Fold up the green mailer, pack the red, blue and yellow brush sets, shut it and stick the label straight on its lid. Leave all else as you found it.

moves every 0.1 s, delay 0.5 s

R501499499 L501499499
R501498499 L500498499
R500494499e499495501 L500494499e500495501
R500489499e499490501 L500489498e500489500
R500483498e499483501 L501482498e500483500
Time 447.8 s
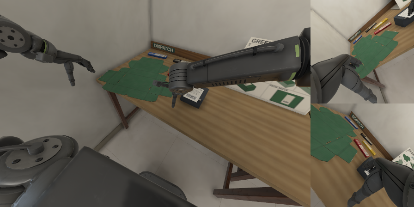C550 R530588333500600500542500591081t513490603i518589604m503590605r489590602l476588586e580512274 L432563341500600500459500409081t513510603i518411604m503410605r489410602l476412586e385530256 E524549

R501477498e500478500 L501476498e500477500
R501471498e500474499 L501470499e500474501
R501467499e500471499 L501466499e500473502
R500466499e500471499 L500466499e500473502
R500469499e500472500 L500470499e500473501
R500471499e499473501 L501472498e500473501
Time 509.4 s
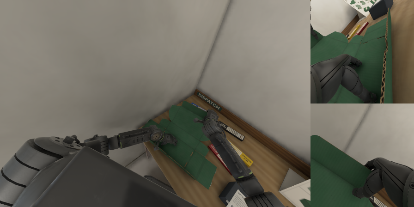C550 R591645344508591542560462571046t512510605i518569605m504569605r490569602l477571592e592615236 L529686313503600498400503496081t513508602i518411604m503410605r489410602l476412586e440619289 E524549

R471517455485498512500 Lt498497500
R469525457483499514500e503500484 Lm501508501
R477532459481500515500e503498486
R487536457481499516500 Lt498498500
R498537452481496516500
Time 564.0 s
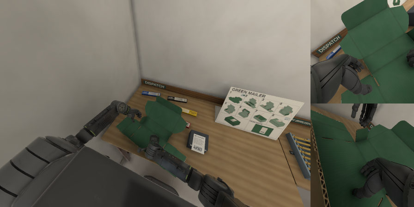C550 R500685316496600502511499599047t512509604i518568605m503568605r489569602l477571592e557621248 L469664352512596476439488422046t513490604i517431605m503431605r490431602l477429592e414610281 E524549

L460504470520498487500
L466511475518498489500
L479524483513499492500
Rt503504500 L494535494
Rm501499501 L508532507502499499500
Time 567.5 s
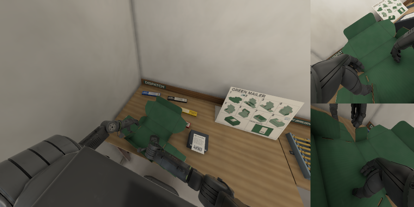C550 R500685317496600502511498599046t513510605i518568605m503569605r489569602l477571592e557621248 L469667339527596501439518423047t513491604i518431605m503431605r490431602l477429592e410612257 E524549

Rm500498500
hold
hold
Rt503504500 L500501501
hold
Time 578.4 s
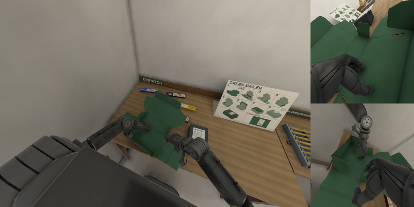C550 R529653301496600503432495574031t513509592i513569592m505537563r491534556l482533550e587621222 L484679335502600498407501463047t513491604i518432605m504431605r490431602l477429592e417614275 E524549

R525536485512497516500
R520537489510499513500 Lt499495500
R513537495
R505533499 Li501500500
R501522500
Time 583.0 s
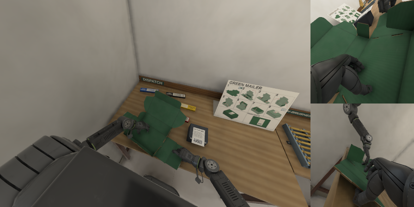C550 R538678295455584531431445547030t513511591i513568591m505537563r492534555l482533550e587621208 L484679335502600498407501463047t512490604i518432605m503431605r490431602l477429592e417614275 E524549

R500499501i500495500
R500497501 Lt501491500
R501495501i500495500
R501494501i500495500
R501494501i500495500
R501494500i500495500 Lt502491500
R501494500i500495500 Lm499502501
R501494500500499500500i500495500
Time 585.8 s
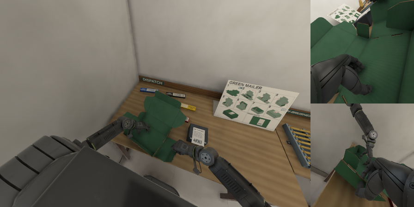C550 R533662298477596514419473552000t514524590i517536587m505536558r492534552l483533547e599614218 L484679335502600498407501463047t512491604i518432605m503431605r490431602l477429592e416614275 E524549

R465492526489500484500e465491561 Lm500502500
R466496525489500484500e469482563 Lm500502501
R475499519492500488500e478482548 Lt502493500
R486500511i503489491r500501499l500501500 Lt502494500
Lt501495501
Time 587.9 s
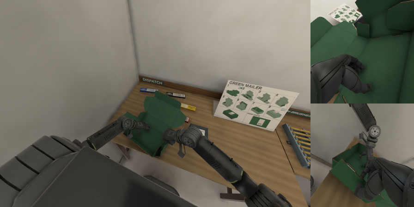C550 R523652306494600504417493555006t515521591i516542592m505537553r492535547l482535543e594613238 L484679335502600498407501463043t513488605i518432605m503432605r490431602l477429592e417614275 E524549

Rt501505500 Lt499503501
Rt501505500r500500502 Lt498503501
Rt500504500 Lt498504501m500498501
Rt500501503i500503504m500500504r500500502
Rt500492510i500512511m499503518r500498510l501498505 Lm501498501
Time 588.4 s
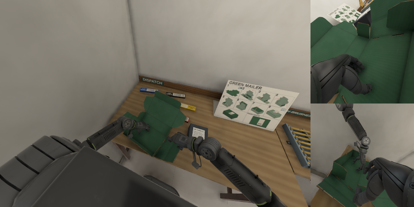C550 R530644300479597515420474555024t513512591i514560592m505536562r492533553l482533548e604610224 L484679335502600498407501463043t513488604i518432605m503433605r490431602l477429592e417614275 E524549

Rt501481513i501522513m498521536r498510535l501500521 Lt498505500
Rt499475509i503522508m498541537r498534546l498520538 Lm501497501
Rt500481504i504516502m499549525r497555536l493549533 Lt497506500
Rt499490500m500531510r499543516l493551517
Rt499496499m500517500r501524501l497534501 Lt497507500
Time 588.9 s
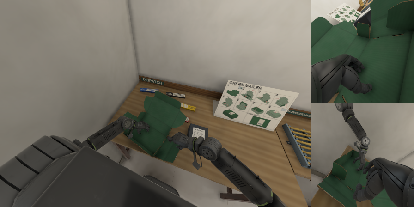C550 R530644300479597515420474555019t514517591i514561593m505536563r492533555l482533550e604609224 L484679335502600498407501463043t513488605i518432605m503433605r490431602l477429592e417614275 E524549

Rm500507500r501512498l500514495 Lt496507500m500496501
R496501500500501500500m500505499r500508498l500507496
R483502500502507502500 Lt496507500
R467503500503514503500 Lt496508500m500495501
R454504500505519504500
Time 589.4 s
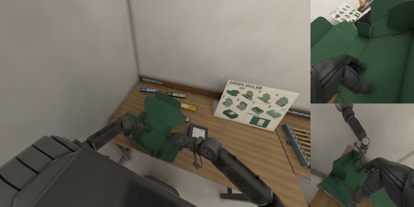C550 R530644300479597515420474555081t513491604i517588605m503584606r489581604l476578590e604609224 L484679335502600498407501463043t514488604i518432605m504433605r490431602l477429592e417615275 E524549

R448503500506522504500
R446502500506523504500 Lm500494502
R446502500506524505500 Lt496509500
R446503500507524505500
R447503500507524505500 Lt495510500m501493502
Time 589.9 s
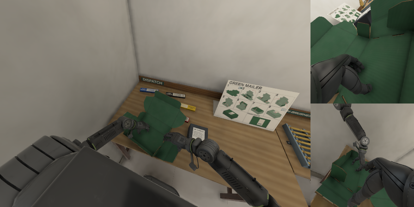C550 R526645300478596517424472559081t512490603i517587605m503589605r489590602l477585587e600613223 L484679335502600498407501462044t513489604i518432605m503433605r490431602l477429592e416615274 E524549

R447503500506523504500
R449505501506523504500
R456513501505519503500e422489471 Lt495511500
R465523501504515502500e447490484
R479535502503509501500e477496498 Lm500493501
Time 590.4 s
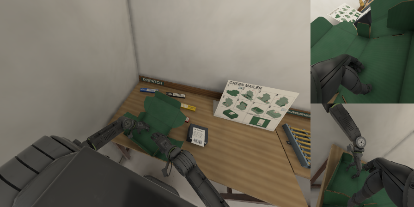C550 R504646301480592533450461577081t512490603i517587605m503590605r489590602l477586587e564628209 L484679335502600498407501462044t513488604i518432605m503433605r490431602l477429592e417615275 E524549

R491542504e498501508 Lt494513500
R501536508e512505516 Lm500493501
R507524512e519507521
R511512516e520507522 Lt495514499
R512505519
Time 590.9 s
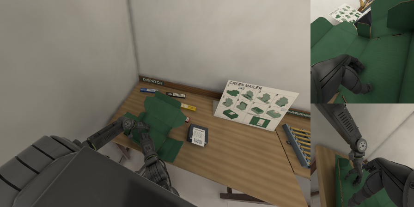C550 R488650302486589544473454585081t512490603i517587605m503590605r489590602l477586587e539626200 L485679335502600498407502462043t513488604i518432605m503432605r490431602l477429592e417615275 E524549

R513503520 Lt495514499
R513501519 Lm500496501
R510501514
R505500507 Lt495514499m500497501
R497494497
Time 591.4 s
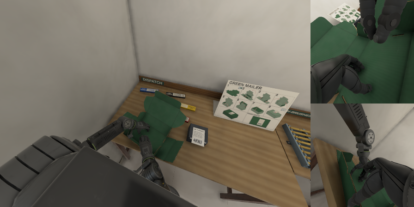C550 R487662305487588546476452585081t512490603i517587605m503590605r489590602l476586587e541627205 L484679335502600498407501462045t513489605i518432605m503430605r490431602l477429592e417615275 E524549

R491485489 Lt495514499
R489466487 Lt495514499
R490453489 Lt499501500i500503500m500500501
R494459493 Lt500491500i499506500m500503500
R497475497 Lt501484498i499509499m500505499
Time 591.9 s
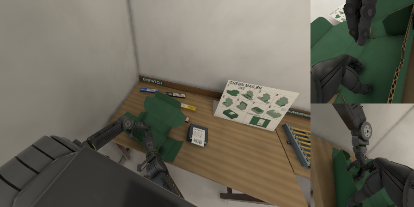C550 R491662311487588545476453585081t513489603i517587605m503590605r489590602l476587586e546628211 L484679335502600498407501462046t513489604i518432605m503430605r490431602l477429592e417615275 E524549

Lt501486498i500506499m500506499
Lt500491499i500501500m500505500
L501508500t500496500i500497501m500501501
Lt499499501i500495501m500500501
Lt499501501
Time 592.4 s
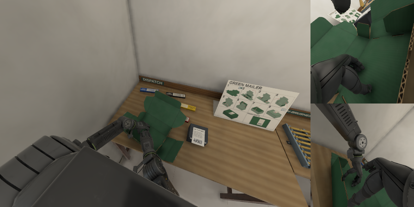C550 R488650307487588546476453585081t513489603i517587605m503590605r489590602l476587586e545628208 L484679335502600498407501463044t513488604i518434605m503429605r490431602l477429592e417615275 E524549

Lt499501500i500495500m500498500
Lt499502500i500496500
R502501502 Li500496500
Lt499502501
Lm500498501
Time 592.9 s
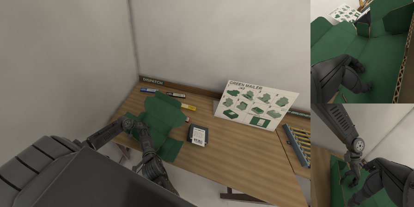C550 R488647307487588546476453585081t513489603i517587605m503590605r489590602l476587586e545628208 L484679335502600498407501463036t514485604i517438605m503434605r490431602l477429592e417614275 E524549

Lt499503501
Lm500498501
R501500501
Li500497501
hold
hold
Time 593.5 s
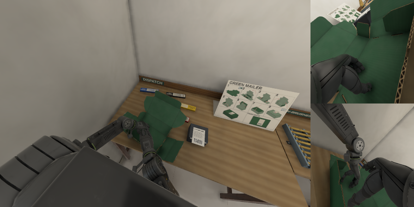C550 R489647307487588546476453585081t513489603i517587605m503590605r489590602l476587586e545628208 L484679335502600498407501463039t514486604i517435605m503434604r490431602l477429592e417614275 E524549

Li500497500
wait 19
R514500500497494498500t500508501i500497500m500496500r500496500l500497502 L500486500
R528499499494487496500t500514501i500491500m500490500r500491500l500493504 L499466501500502499500t499503501
R539497497491482494500t500516501i500489500m500487500r500488500l501490505 L499454506500507499500
R544496495491480493500t500514500m500487500r500488500l501490504 L498455508500513500500t500502500i500499500m500499500
R545495493490479493500t500513500i501492499m500488500r500488500l501490502 L497466510501517500500t500501500
R545496494490479493500t500507500i500488500m500488500r500488500l500489501e575479535 L495476512501518500500
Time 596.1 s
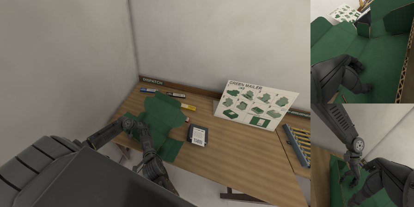C550 R489647307487588545476453585081t513489603i517587605m503590605r489590602l476587586e545628208 L484679335502600498407501463040t514486604i517433605m503433605r490431602l477429592e417614275 E524549

R544496495490479493500t500503500i500496500m500496500r500493500l499497500e572473534 L494484513500520500500
R544496495490479493500t500508499i500498500r500495500l499498499 L494488515500522500500
R545497494490479493500t500501500i500498500m500498500r500498500l500504499 L494489516500523500500
R545497494490479493500t500502500i500497500m500499500r500497500l500497499 L494490517501524500500
R544497494490479493500t501508499i500493500m500495500 L494490517501524500500e511491530
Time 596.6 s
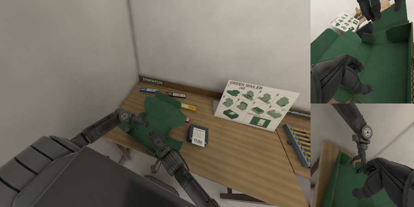C550 R503646304485594532453465581049t513511604i518573605m503572605r489573602l478571593e569627216 L483665337502600498403501476046t513490605i517431605m503431605r490431602l477429592e412609279 E524549

R542496495491480494500t500500501i500497500r500498500 L494490517501525500500e511487532
R531497496493486496500t500505500i500497500m500498500 L493490517501525500500e511484533
Rt499496501i500501500m500499500 L493489518501525500500e512483533
Rt500497500 L493489518501524500500e514483533
Ri500501500 L493489517501524501500e516482533
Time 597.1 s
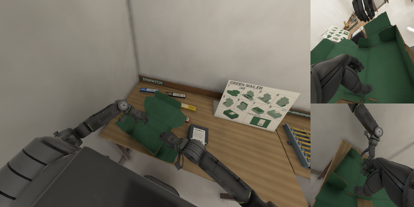C550 R521646301488598515428481567039t513515604i517566605m503567605r490566602l477568592e595615228 L481660344501600498400501506046t513490605i517431605m503431605r490431602l477429592e413605289 E524549

L494489517501525501500e515476535
L494490517501525500500e515468538
L494490518501525500500e516461540
L492490517501523500500e517459537
L493492513501516501500e514469527
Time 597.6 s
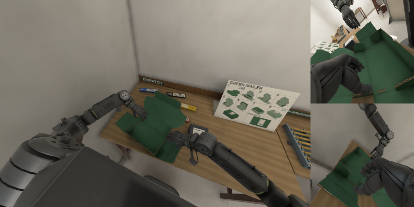C550 R530645300491599506418489557035t513516605i517564605m503564605r490564602l477566591e605606232 L478656351501600499408501539046t513490605i517431605m503431605r490431602l477429592e418600301 E524549

Le509481515
L497497502
hold
hold
hold
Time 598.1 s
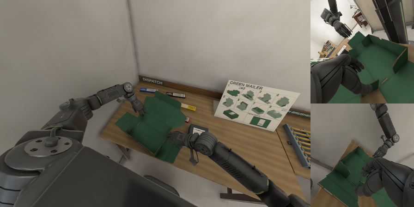C550 R530645300491599506418489557037t513515605i517564605m503564605r490564602l477566591e605606232 L476653358501600500428501569046t513490605i517431605m503431605r490431602l477429592e425585317 E524549

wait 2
R500499498 L501499498
R500498497 L501498497
hold
R500499497
hold
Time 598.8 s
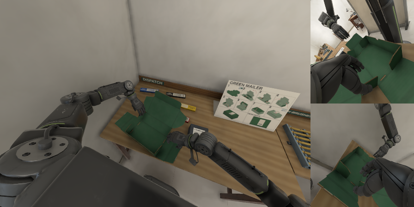C550 R530645300491599506418489557037t513515605i517564605m503564605r490564602l477566591e605606232 L475652359500600500430500571046t513490605i517431605m503431605r490431602l477429592e426583319 E524549

hold
hold
L500510498
L500520498e510505504
L500529498e515506505
L500532498e517506506
